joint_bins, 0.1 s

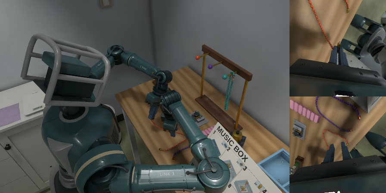R joints 92 34 -81 119 -88 93 -47, 379 -76 928, 9 8 -99, -74 -67 -12, 22. L joints 97 33 -99 103 -57 87 -9, 349 84 895, -46 -13 -88, -85 -22 48, 6. Torso joints 302. Base. Camera 60 -622 1690, 27 71 -65, 89 -44 -11

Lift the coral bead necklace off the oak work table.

123 124 121 130 123 126 126 52 126 139 129 127 137 122 140 0 129 128 128 128
